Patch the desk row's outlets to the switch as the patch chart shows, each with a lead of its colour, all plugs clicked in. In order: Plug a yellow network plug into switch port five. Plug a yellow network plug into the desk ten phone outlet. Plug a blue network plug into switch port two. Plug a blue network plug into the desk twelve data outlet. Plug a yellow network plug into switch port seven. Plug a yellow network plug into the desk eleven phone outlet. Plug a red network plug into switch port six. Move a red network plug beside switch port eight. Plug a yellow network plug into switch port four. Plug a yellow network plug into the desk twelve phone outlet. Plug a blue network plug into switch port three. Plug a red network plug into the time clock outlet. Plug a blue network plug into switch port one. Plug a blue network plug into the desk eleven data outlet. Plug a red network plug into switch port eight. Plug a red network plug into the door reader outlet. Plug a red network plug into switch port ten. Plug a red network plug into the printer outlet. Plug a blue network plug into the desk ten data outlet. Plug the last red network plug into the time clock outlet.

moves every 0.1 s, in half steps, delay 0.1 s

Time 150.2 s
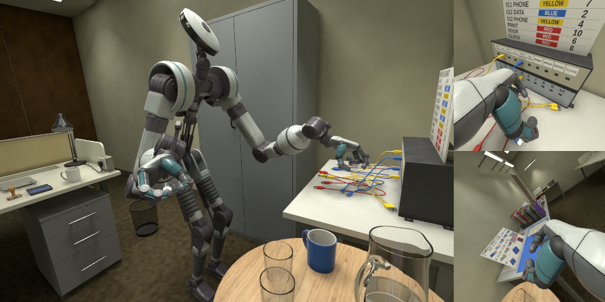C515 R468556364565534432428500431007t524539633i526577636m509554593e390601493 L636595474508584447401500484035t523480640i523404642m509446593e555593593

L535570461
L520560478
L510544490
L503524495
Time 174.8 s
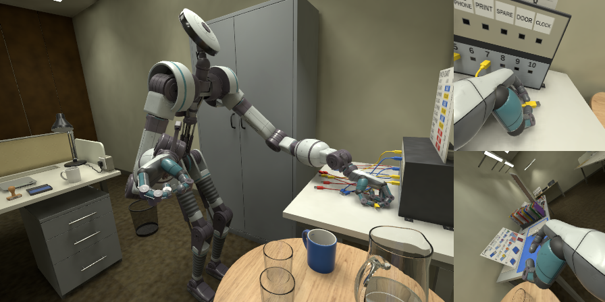C515 R468556364565534432428500430007t524539633i526577636m509554593e390601493 L639622450478572434405500531000t524455633i527426636m509444579e570582595

Le445540467
Le443538463
Le444534461
Le461524473
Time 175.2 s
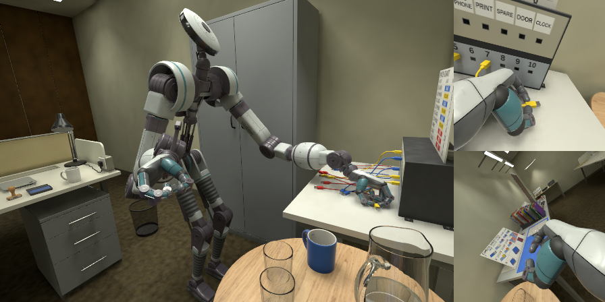C515 R468556364565534432428500430007t524539633i526577636m509554593e390601493 L639622450478572434405500531000t524455633i527426636m509444579e559590588

hold
hold
L502504501
hold
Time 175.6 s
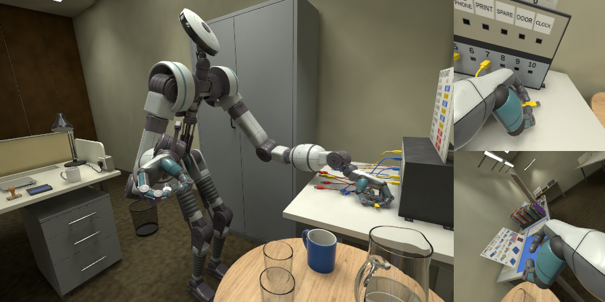C515 R468556364565534432428500430007t524539633i526577636m509554593e390601493 L639622450478572434405500531000t524455633i527426636m509444579e557591587

L502502501
L503482507
L507456515
L511430530501490498500
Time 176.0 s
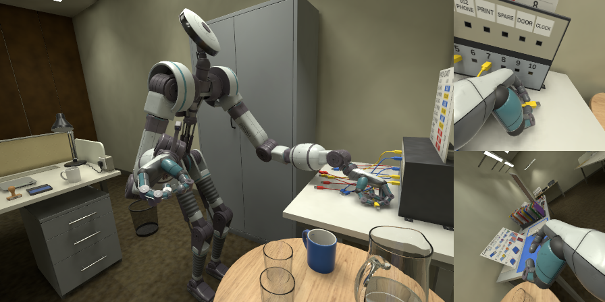C515 R468556364565534432428500430007t524539633i526577636m509554593e390601493 L639617451479572434405500530000t524455633i527426636m509444579e558591588

L512418542503476500500
L513422548503462500500
L517430549504454501500e468518490
L517442549504450501500e485508494
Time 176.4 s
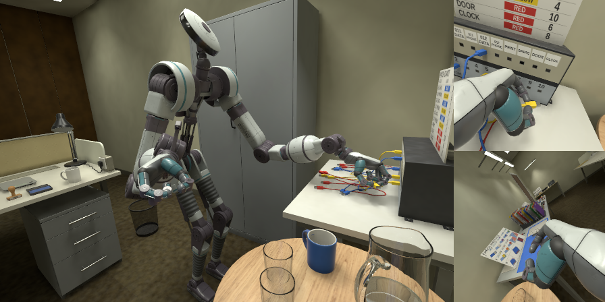C515 R467556364565534432428500430007t524539633i526577636m509554593e390601493 L643601462496573432400500505000t523455633i527426636m509444579e552594589

L520446548504448501500e496500492
L520456548506448502500e504494488
L521458547506448502500e514490483
L521460547506448502500e524484480
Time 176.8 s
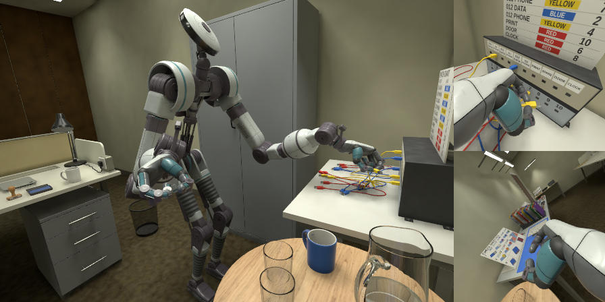C515 R468556364565534432428500430007t524539633i526577636m509554593e390601493 L649590473521575437406499467000t523455633i527426636m509444579e553594587

L524462546506446502500e530478477
L529464549506446502500e539470476
L532470552505448503500e531472466
L537472552505448503500e522476454
